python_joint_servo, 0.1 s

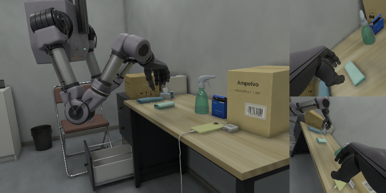R joints 12 8 136 54 -103 -26, 430 -140 971, 13 25 -96, 45 85 28, 32, tips 15 23 124, 23 70 125, 5 70 125, -13 71 122, -33 71 110. L joints 7 1 132 -13 -100 14, 439 315 934, 6 3 -100, -93 -36 -7, 35, tips 15 -22 124, 23 -72 126, 5 -72 125, -13 -72 122, -33 -73 110. Torso joints 413. Base. Camera 418 -1071 1108, -4 98 -19, 100 3 -6
right.servo_j([0.203, 0.140, 2.377, 0.951, -1.805, -0.450])
right.gripper.move(0.032)
right.move_thumb(0.015, 0.023, 0.124)
right.move_index(0.023, 0.070, 0.125)
right.move_middle(0.005, 0.070, 0.125)
right.move_ring(-0.013, 0.071, 0.122)
right.move_little(-0.033, 0.071, 0.110)
left.servo_j([0.119, 0.019, 2.312, -0.227, -1.750, 0.248])
left.gripper.move(0.035)
left.move_thumb(0.015, -0.022, 0.124)
left.move_index(0.023, -0.072, 0.126)
left.move_middle(0.005, -0.072, 0.125)
left.move_ring(-0.013, -0.072, 0.122)
left.move_little(-0.033, -0.073, 0.110)
torso.move(0.413)
base.move(0.000, 0.000, 0.000)

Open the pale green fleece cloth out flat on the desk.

right.servo_j([0.215, 0.143, 2.383, 0.957, -1.816, -0.435])
right.gripper.move(0.031)
right.move_index(0.023, 0.070, 0.126)
left.servo_j([0.133, 0.019, 2.319, -0.227, -1.771, 0.244])
left.gripper.move(0.036)
left.move_thumb(0.015, -0.021, 0.124)
left.move_middle(0.005, -0.073, 0.125)
torso.move(0.388)
